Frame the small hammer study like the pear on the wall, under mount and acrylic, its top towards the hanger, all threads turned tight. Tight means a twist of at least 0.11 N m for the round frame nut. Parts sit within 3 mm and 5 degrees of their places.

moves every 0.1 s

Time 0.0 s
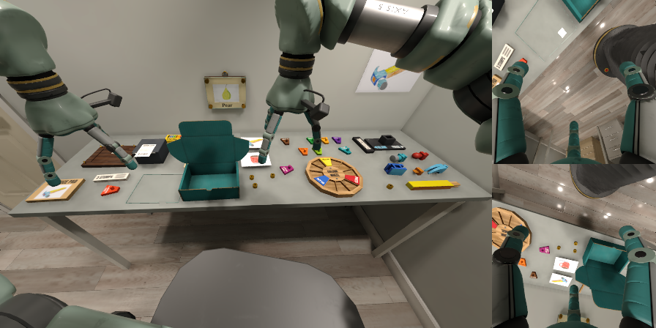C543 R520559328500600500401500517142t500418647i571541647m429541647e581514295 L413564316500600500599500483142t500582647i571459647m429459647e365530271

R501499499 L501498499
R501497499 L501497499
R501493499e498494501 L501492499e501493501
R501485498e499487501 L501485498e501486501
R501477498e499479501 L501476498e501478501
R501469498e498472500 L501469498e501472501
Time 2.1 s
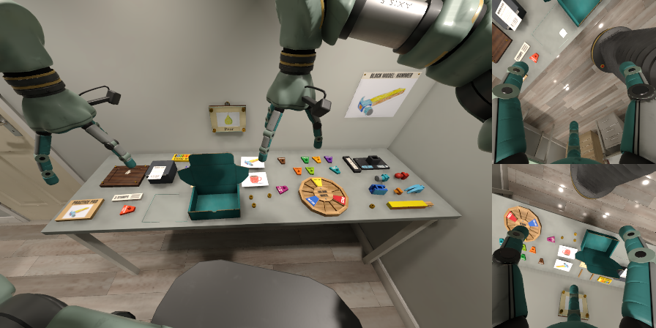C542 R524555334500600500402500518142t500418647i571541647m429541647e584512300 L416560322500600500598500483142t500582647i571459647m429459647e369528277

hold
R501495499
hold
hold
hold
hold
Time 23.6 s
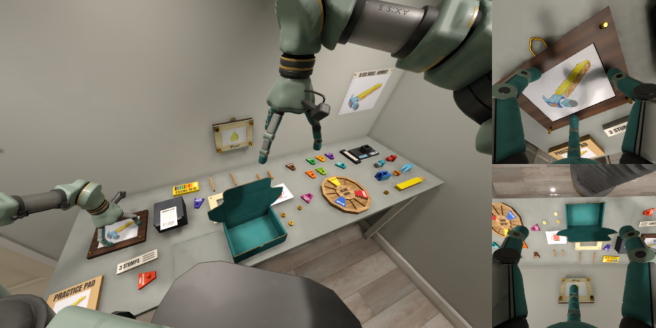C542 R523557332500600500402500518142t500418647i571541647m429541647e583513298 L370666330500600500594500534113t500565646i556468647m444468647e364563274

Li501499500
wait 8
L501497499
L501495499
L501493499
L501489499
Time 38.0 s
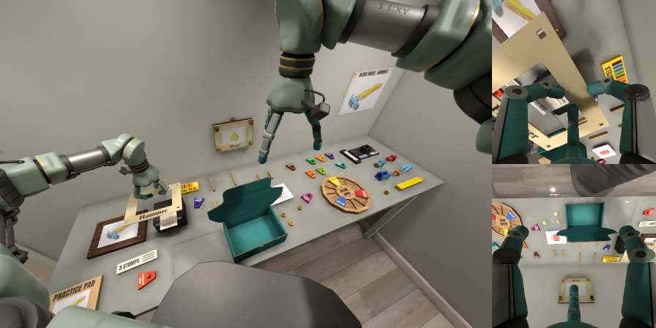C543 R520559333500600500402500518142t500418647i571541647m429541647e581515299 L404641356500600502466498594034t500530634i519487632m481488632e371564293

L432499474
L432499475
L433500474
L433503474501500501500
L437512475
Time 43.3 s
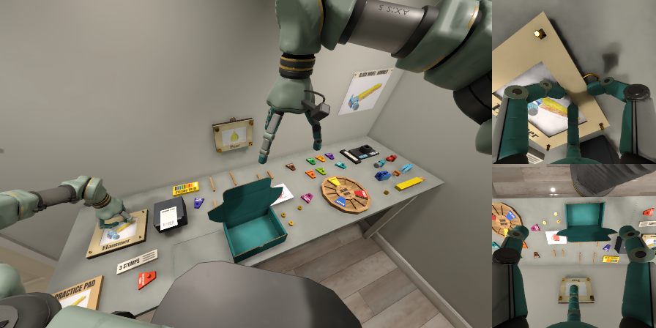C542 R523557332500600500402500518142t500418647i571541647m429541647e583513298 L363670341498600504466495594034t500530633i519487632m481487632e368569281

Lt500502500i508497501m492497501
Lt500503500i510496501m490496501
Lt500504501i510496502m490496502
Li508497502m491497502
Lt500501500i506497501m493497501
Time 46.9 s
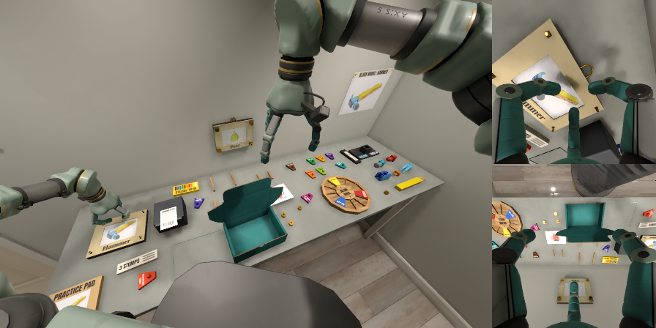C542 R522558331500600500401500515125t500429647i561535647m439535647e583513298 L364659340498600504469496595044t500531634i526485633m474485633e365564276

R497513493502491501500t500506500i491495500m509495500 L534475495499526501500t500501499i502499500m498499500
R496516492502489501500t500505500i491495500m509495500 L542472494498533501500
R494519490502487500500t500506500i490494500m510494500 L549469493497537501500
R493521489502486500500t500507500i490494500m510494500 L552465493497540500500
R491524488503484500500t500508500i490494500m510494500 L553462492497540500500
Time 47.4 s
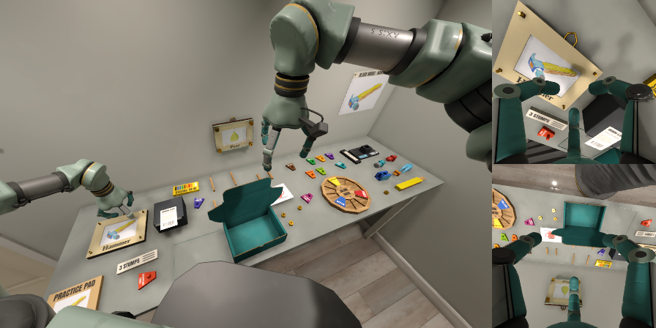C542 R520565329500600503400500502098t500439647i548528647m452528647e585517300 L379649339499600502508498600047t500532633i527484633m473484633e364561274

R491527487503482500500t500508500i490494499m510494499 L552460492496541499500
R490529486504481500500t500508500i490494495m510494495 L552459492496541499500
R490531485504480500500t500508500i490494491m510494491 L552459493496541498500
R489532485504479500500t500508500i489494487m511494487 L553459493496541498500
R489532485503479500500t500511496i496498494m504498494 L553459492496541498500
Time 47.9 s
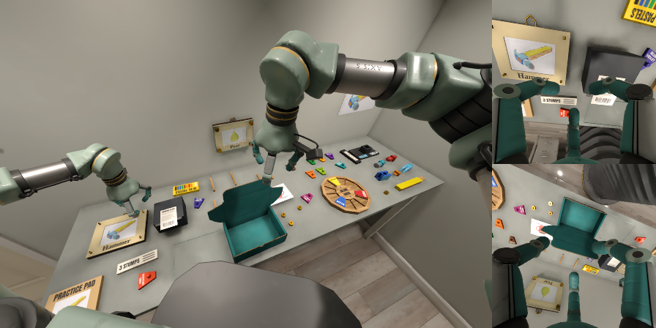C542 R516576325499600507403500478065t500451647i532518639m468518639e585524302 L398635336500600498557501582048t500532633i527484633m473484633e365558277

R489532485504479500500t500512492i496498494m504498494 L553459492496541497500e511488525
R489532485504479499500t500512489 L552459492496540497500
R490530485504480499500t500509491i499499499m501499499 L552459492496540496500
R491529486504481499500t500508498i493496496m507496496 L552458492496540496500
R491527487503483499500t500497503i500500499m500500499 L552459492496541496500
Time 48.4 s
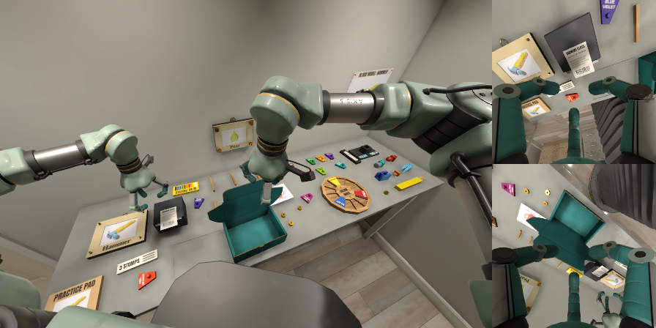C542 R512587320498599511411503455049t500467635i528516633m472516633e583530305 L415622334502600493588502547048t500532633i527484633m472484633e369554286

R492525488503484499500t500499500 L552459492497540495500
R493522489503486499500t500500495 L551460492497539495500
R494519490503487499500 L548462492497537495500
R495515492502489499500 L543466493497533495500
R496513493502491499500 L537471494498528495500
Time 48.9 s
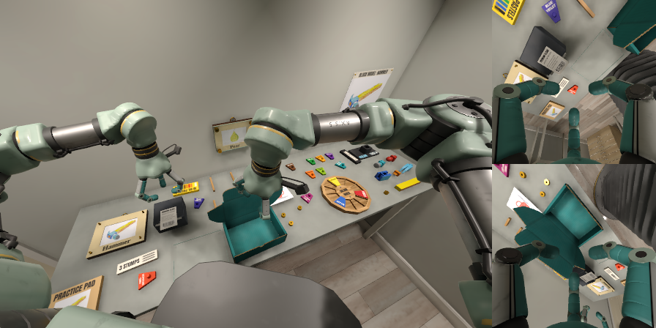C542 R509597316497599514422506437048t500468633i528516632m472516632e581535307 L435606331503599487600496493048t500532633i528484633m472484633e377548297

R497510494501493499500 L529477495499522496500
R497508495501495500500 L521482496499516497500
R498504496501496500500 L513488497499510498500
R499502497
hold
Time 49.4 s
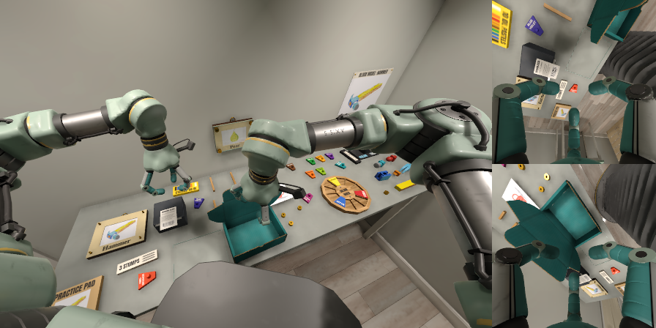C543 R508597316496599515426508433048t500468632i528516632m472516632e580533308 L444597332504599485596492472048t500532633i528484633m472484633e382541304

R501499498500500500500
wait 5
R502498498
hold
hold
R501498498
hold
hold
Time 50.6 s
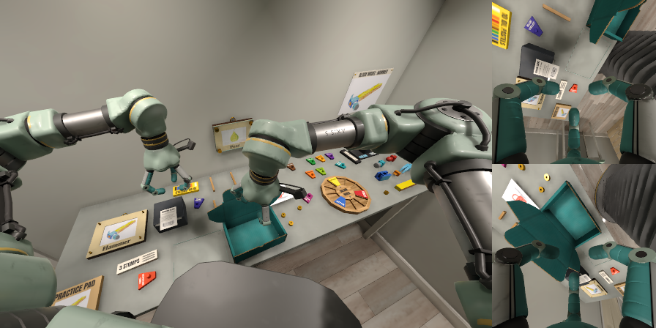C543 R509597316496599515426508433048t500468632i528516632m472516632e581533308 L445597332504599485595492471048t500532633i528484633m472484633e382541304

B498502501
B489509505
B477519511
B464528516
B456535520
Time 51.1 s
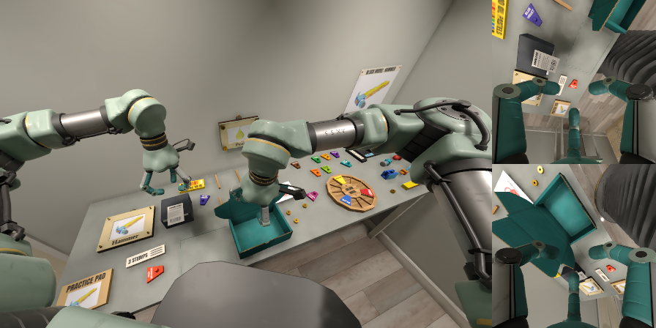C543 R507597313495599515427507432048t500468632i528516632m472516632e577533305 L443596329503599484596493472048t500532633i528484633m472484633e378541299

L494498494 B452538522
B453538521
B459532518
B470524514
B483513509
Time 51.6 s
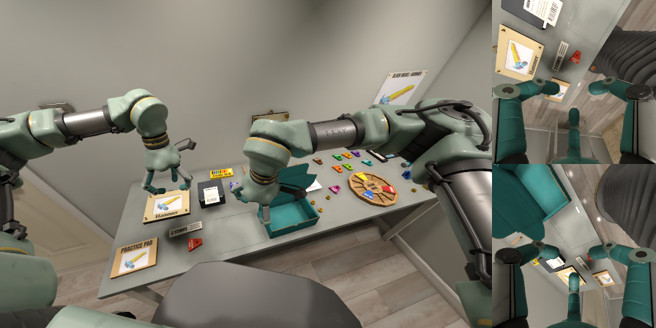C542 R508598315497599516427509432048t500468632i528516632m472516632e582535309 L444599331505599485596491472048t500532633i528484633m472484633e384543304

hold
hold
hold
hold
hold
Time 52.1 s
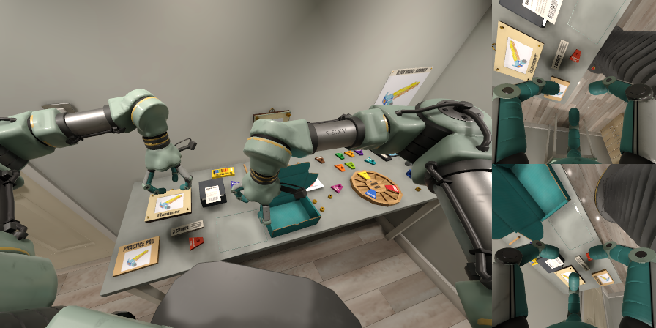C542 R504601319496599515427507432048t500468632i528516632m472516632e575538311 L440601335503599484596492472048t500532633i528484633m472484633e377546306

hold
hold
hold
hold
hold
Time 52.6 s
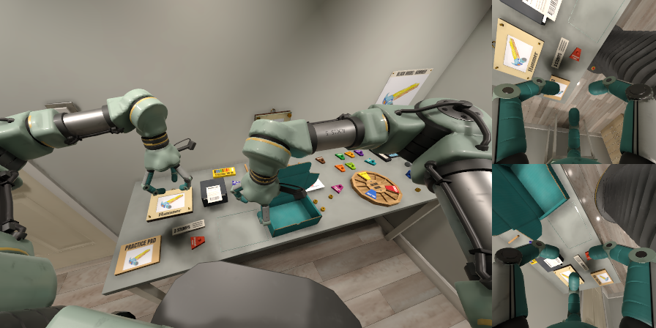C542 R509598316496599515427508432048t500468632i528516632m472516632e581535308 L445599332504599485596492472048t500532633i528484633m472484633e383543304

hold
hold
hold
hold
R502500499 L501500499
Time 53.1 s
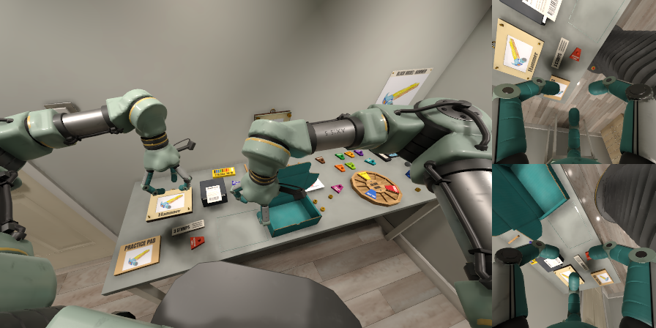C542 R508598316496599515427508432048t500468632i528516632m472516632e580535308 L444599331504599485596492472048t500532633i528484633m472484633e382543303

R502505499e501507500 L502504499e502506502
R502512499e500514500 L502511499e502513502
R501520499e500523500 L501520498e502522502
R500527499e500530500 L501528498e501529502
R500534499e500535501 L500534499e501534502
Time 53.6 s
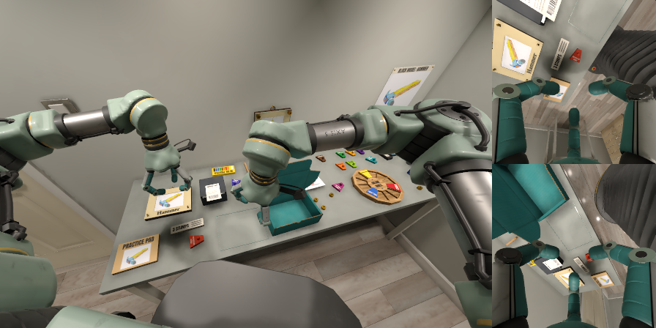C543 R509599314496599515427508433048t500468632i528516632m472516632e581535306 L445599330504599485595492471048t500532633i528484633m472484633e383543302

R500534498e500534501 L501533499e501533502
R501532498e500533501 L501531499e501531502
R501528498e500529500 L501527499e501528501
R501527498e500530500 L501527498e501529501
R501528499e500530500 L501528498e501530501
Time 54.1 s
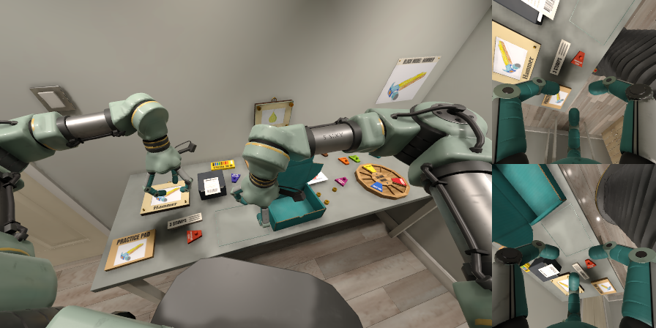C542 R512606316496599515427508432048t500468632i528516632m472516632e584543308 L448606331504599485596492472048t500532633i528484633m472484633e386551303

R501527499e500530500 L501527498e501530501
R501527499e500530500 L501527499e502529502
R501527499e500530500 L501527499e502529502
R501527499e500530500 L501527499e502529502
R501528499e500530500 L501528499e501530501
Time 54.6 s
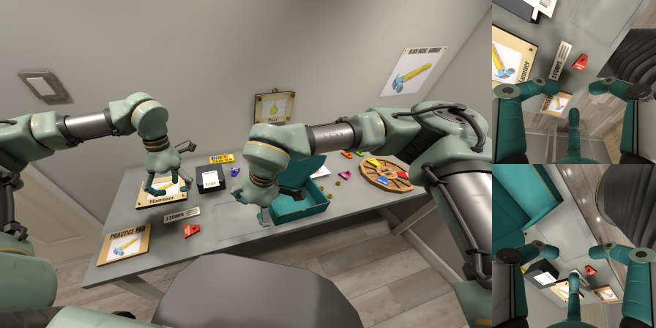C541 R506602320496599515427508432048t500468632i528516632m472516632e578538313 L442602335504599485596492472048t500532633i528484633m472484633e380546307

R501529499e500531500 L500528499e501530501
R501529499e500531500 L500528499e501530501
R501528499e500530500 L500528499e501530501
R501525499e500528500 L501525498e501528501
R501519498e500523499 L501519498e502525501
